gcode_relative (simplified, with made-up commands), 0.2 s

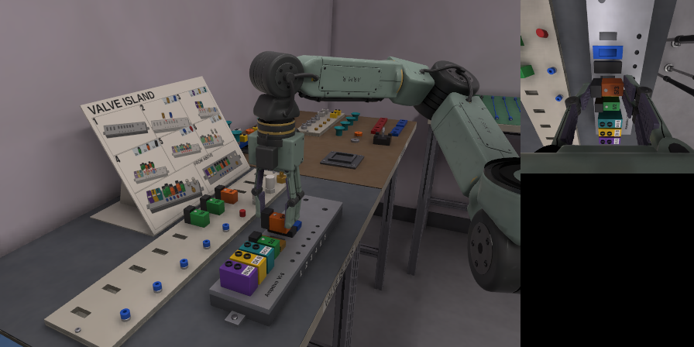R 601 -35 92, 0 0 -100, -100 0 0, 51. Base. Camera 333 535 425, 43 -82 -38, -89 -46 -2

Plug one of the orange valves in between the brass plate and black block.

G91 G1 X-0.2 Y-0.6 Z-5.8 A0.0 B0.0 C0.0 S41.7
